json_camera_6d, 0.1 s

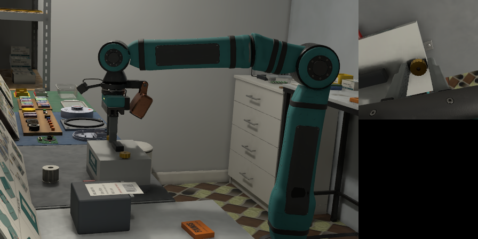R -189 47 1523, -6 98 20, -27 -21 94, 33. Base. Camera 465, 6 -98 -20
{"arm": {"position": [-0.189, 0.047, 1.523], "rotation": [-0.962, -0.003, -0.275, -0.268, -0.213, 0.940], "gripper": 0.033}, "base": [0.000, 0.000, 0.000]}

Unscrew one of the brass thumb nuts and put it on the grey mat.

{"arm": {"position": [-0.189, 0.046, 1.523], "rotation": [-0.715, 0.099, -0.692, -0.696, -0.188, 0.693], "gripper": 0.020}, "base": [0.000, 0.000, 0.000]}
